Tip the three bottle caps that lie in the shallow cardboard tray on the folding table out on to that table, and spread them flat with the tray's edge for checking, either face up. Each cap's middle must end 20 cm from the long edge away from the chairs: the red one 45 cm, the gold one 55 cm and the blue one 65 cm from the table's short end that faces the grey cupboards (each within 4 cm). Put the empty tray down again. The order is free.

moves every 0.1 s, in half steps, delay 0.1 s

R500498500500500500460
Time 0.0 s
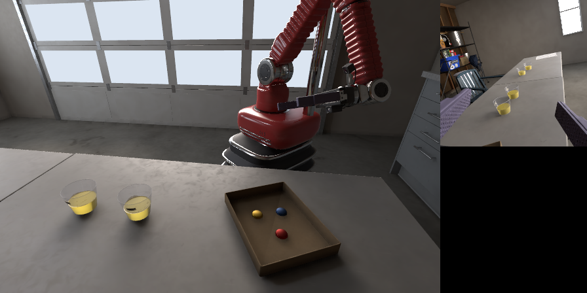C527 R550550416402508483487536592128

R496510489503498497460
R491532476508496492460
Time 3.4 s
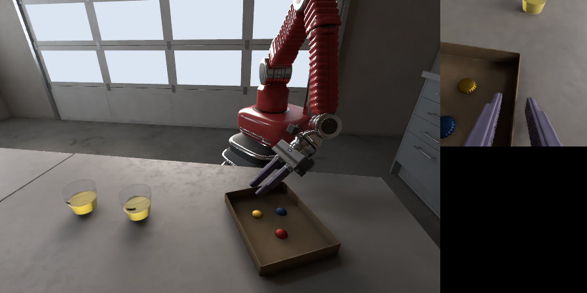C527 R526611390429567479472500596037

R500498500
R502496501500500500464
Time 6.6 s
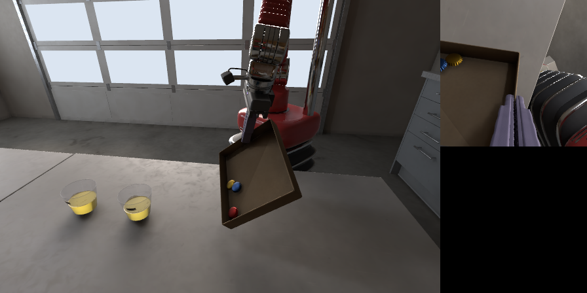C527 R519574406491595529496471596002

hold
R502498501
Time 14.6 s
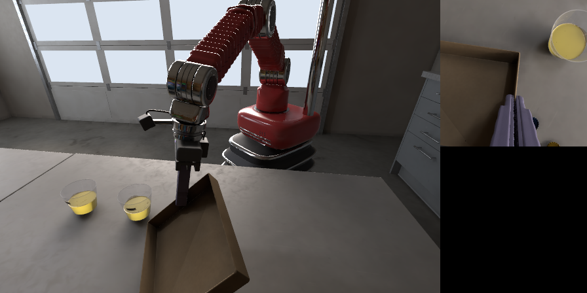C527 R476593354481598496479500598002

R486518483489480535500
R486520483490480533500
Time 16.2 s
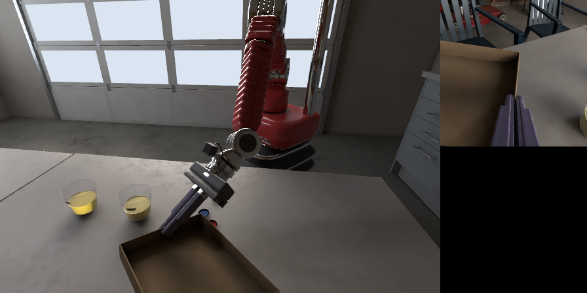C527 R467603341434552446437500577002

R507514503
R518516514
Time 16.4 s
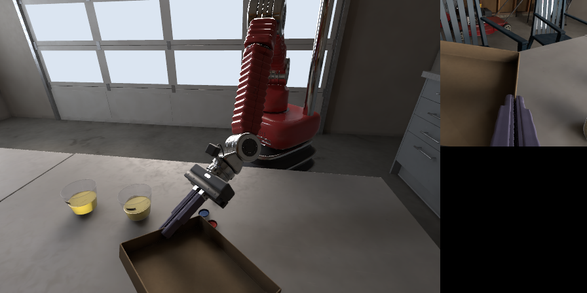C527 R468603341434548442434500575002

R527506523
R542498534
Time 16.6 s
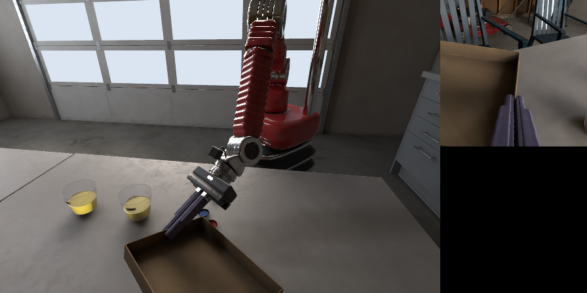C527 R470605342434547442434500575002

R550496544
R555498548
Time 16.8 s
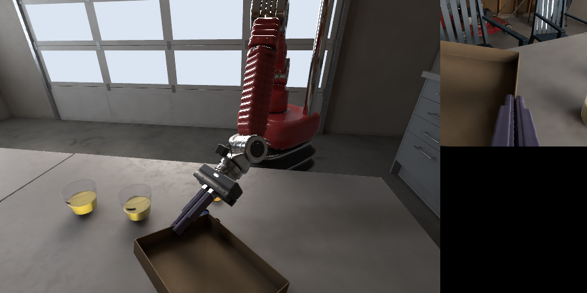C527 R474605346434547442434500575002

R555498548
R556498547
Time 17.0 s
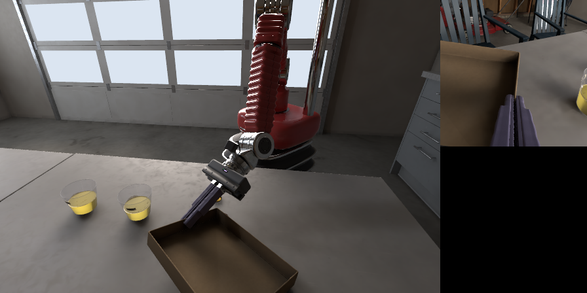C527 R480605351434547442434500575002

R556498547
R557500549
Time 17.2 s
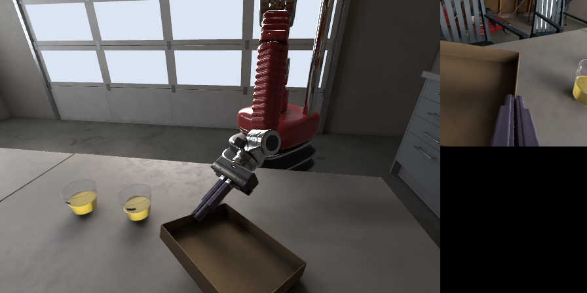C527 R485605356434547442434500575002

R555498548
R548498541
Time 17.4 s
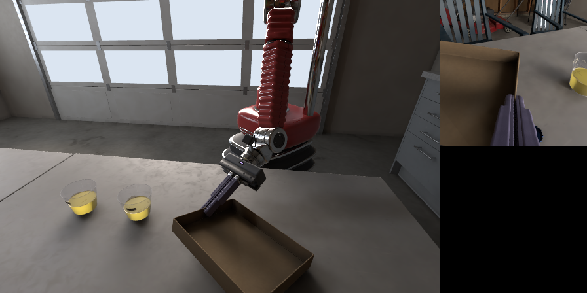C527 R491605361434547442434500575002

R536496531
R519486517
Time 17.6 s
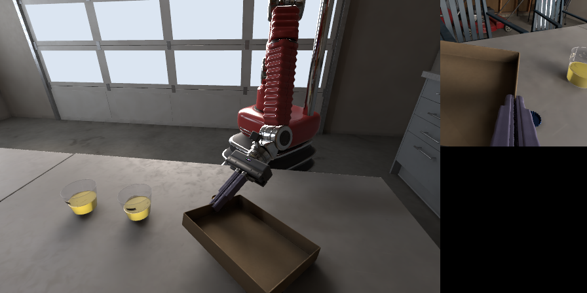C527 R496605365434547442434500575002

R503476503
R495478496
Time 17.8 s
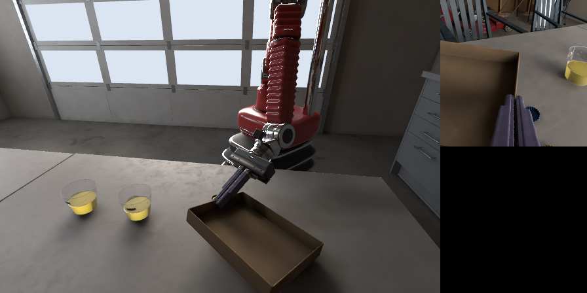C527 R497604367434547442434500575002

hold
hold
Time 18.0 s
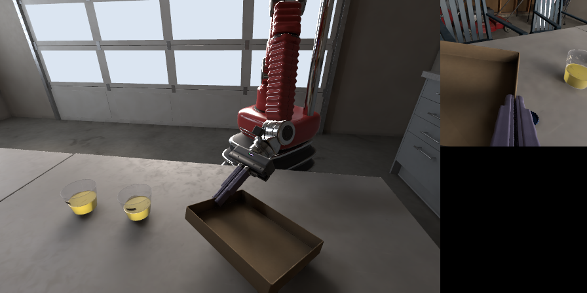C527 R497602366434548442434500575002

hold
R503496497502510496500
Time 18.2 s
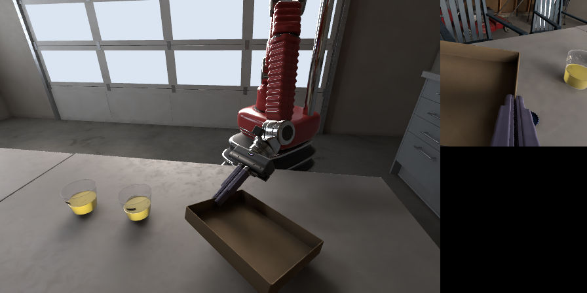C527 R496602366434547442434500575002

R507496494505520493500
R512498492506530492500
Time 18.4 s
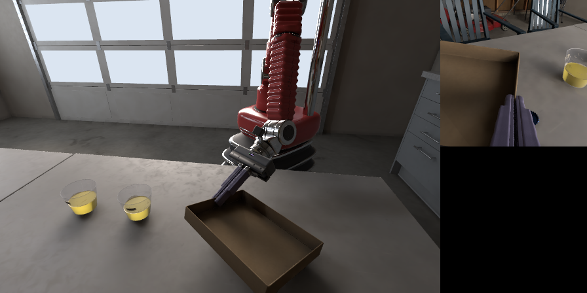C527 R497602366432549445438500578002

R511502494507534490500
R514504493506536487500
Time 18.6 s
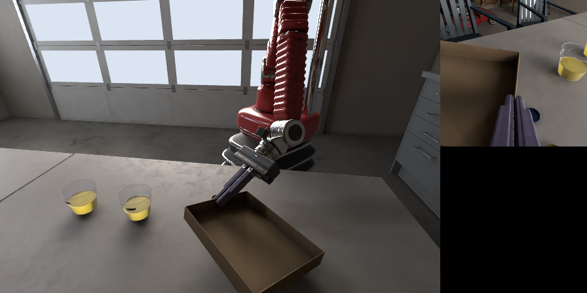C527 R498602365428552454446500584002

R517504492506538487500
R518506493504538486500
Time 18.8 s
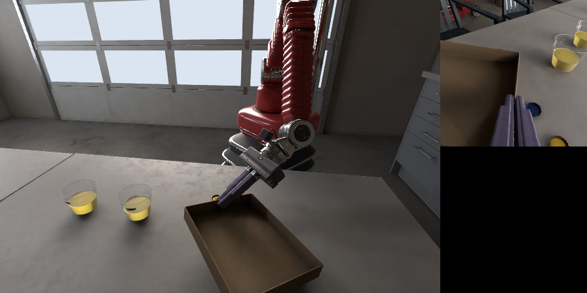C527 R499602364425556465458500591002

R518508493504536486500
R516508494502536486500
